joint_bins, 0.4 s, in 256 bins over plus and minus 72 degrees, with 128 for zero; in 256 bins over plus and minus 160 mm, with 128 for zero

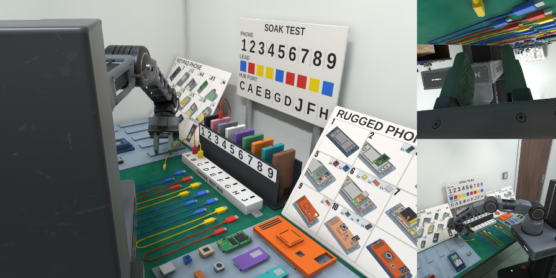R joints 19 75 50 -9 104 -9, 490 -179 869, -76 11 -64, -15 -99 0, 32. Torso joints 548. Base. Camera -461 -154 1307, 90 -16 -39, -18 -98 0

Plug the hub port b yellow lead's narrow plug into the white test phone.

128 141 114 127 129 127 62 128 128 128 128
